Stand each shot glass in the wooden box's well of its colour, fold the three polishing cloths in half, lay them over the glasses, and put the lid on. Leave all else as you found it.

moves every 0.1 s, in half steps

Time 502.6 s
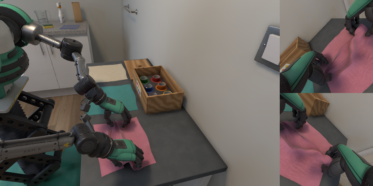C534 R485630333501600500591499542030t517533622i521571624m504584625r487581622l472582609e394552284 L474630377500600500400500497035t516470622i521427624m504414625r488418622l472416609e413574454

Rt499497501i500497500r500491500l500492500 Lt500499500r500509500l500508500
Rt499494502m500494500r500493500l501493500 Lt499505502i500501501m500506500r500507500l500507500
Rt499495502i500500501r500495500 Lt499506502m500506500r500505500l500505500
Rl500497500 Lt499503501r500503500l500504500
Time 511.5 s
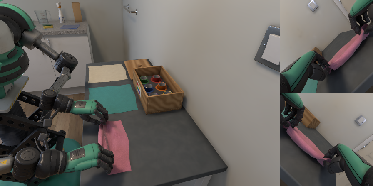C534 R469625328546588511579454540000t515545621i521558626m505559623r487554621l473556609e360557282 L458625375545589511411545500001t517455621i520441626m503437625r488444622l472442609e401594455

hold
hold
hold
Rt502513495 Li500513495
Rt501504498i500493497m500503500r500505501l499505500 Lt500496498i500506497m501500499r499495500l500496501
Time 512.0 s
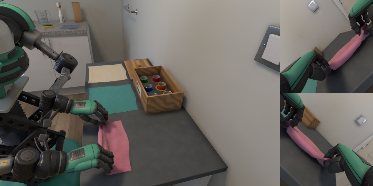C534 R469625328546588511580454540000t516545621i521559626m505559623r487555621l473556609e360557282 L457625375546588511411546500001t517455621i521441626m504437625r488444622l472442609e400594455

Rt500487502i500506499m499510501r500512501l499510501 Lt499513502i501494499m501493500r500488500l499491501
Rt499475503i500515500m499515502r500516500l500518500 Lt498525503i500485500m500488501r500485500l500484500
Rt500473503i500518500m500513502l500512500 Lt498527503i500483501m500489501l501486499
Rt500483502i500512501r500509499l500511499 Lt499517502i500489501r500490500l501489499
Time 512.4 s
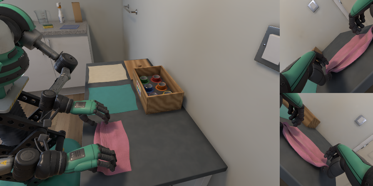C534 R470625328546588511580454540037t515522624i521573625m504574625r487570622l472572610e360557282 L457625375546588511411546500038t515479624i521426626m504426625r488429622l472426609e400594455

Rt500493500i500504500r500506500l500506499 Lt500506500
hold
hold
Rr500501500
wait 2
R496498500 L498498500e494506496
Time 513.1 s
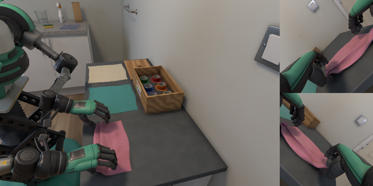C534 R470625328546588511580454540042t515518624i521575625m504575626r487575622l472578609e360557282 L457625375546588511411546500041t515481624i521425626m504425625r487424622l472423609e400594455

R492496498 L494496498e490512495
R488492497 L490492497e488514493
R486490497 L486492497e488512493
R486490497 L486490497
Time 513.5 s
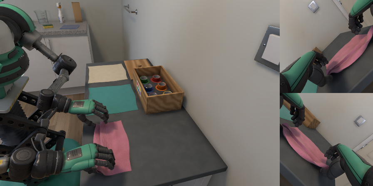C534 R467624327546588511580454540042t515518624i521575625m504575626r487575622l472578609e357555282 L456624374546588511411546500041t515481624i521425626m504425625r487424622l472423609e398597454

R488490499500502502500 L488490497500498502500
R490488499 L490488497
R494482498500500504500 L492482498500500504500
R498474498498500508500 L496474500498502508500
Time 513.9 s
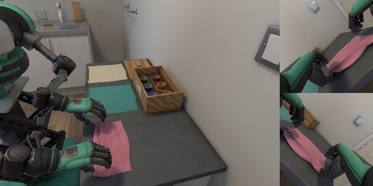C534 R465621327544589510581455539042t515518624i521575625m504575626r487575622l472578609e356551282 L453622374544589511410544499041t515481624i521425626m504425625r487424622l472423609e398597453

R500466500497500512500 L500466500497500512500e514484499
R502462502497500514500 L502462502497500514500e518478497
R502460500497500514500 L502460500495500514500e522474497
R502464500497500512500 L500466500495500514500e520476499
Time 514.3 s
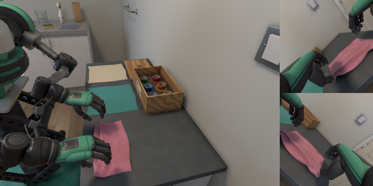C534 R465614327536593509584464540042t515518624i521575625m504575626r487575622l472578609e362535282 L453614374536593509407536499041t515481624i521425626m504425625r487424622l472423609e401593453

R502472502497500510500 L500472500497500510500e518476499
R502480502498500508500 L500480500500500506500e516480499
R502488502 L502486500500500504500e512484501
Le508490500
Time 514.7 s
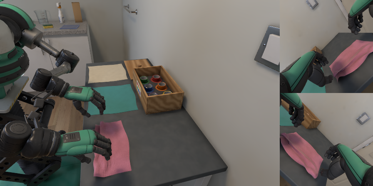C534 R465610327530595507586470540042t515518624i521575625m504575626r487575622l472578609e367525284 L453610374530595508405531498041t515481624i521425626m504425625r487424622l472423609e404589453

hold
hold
hold
R500498506t500495500i500506500m500506500r500506500l501506500 L500500506t500506500i500495500m500495500r500495500l500494500
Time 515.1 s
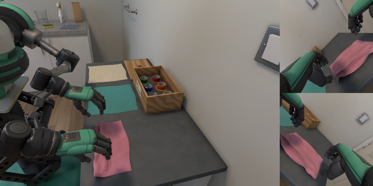C534 R465610327530595507586469540042t515518624i521575625m504575626r487576622l472578609e366525284 L453610374530595508405530498042t515481624i521425626m504425625r487424622l472422609e405588453

R499500514500500502500t500489500i500511500m500511500r500511500l501511500 L499500514500500502500t500511500i500489500m500489500r500489500l500489500e507492516
R500500530500500504500t500487500i500513500m500512500r500513500 L501500528498500504500t500513500i500487500m500487500r500488500l500488499e514482535
R502500544498500506500t500491500l501505500 L502500542498500506500m500491500e517476549
R505500560498500506500 L503502560498500506500e515478565
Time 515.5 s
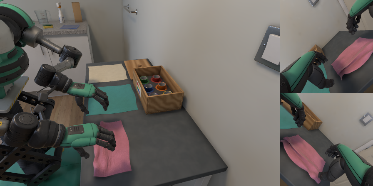C534 R465610334527596506587472540067t515506624i521588626m504588626r487589622l473589609e371523284 L453610380528596507404528498067t515494624i521412626m504412625r487412622l472410609e407585460

R504502570498500506500i500501500 L504502570500502508500e504488572
R504502578498502508500 L504502576500502508500e492498576
R504502582498502508500l499501500 L504502578497502510500e484502577
R504502582500502508500 L504504580497500510500e480502577
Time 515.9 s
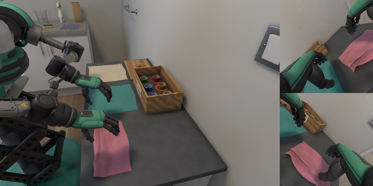C534 R466611351522597505589478540069t515505624i521589626m504588626r487589622l473589609e382526284 L454611397522598505402522499069t515495624i521411626m504411625r487411622l472409608e406584475

R504502582500500508500 L504502582500500508500e478500575
R504502580498500508500l500501500 L504502580500500508500e474498575
R504504580498500508500 L504502580497502510500e470494573
R504502580500502508500 L504502580497502510500e462500568
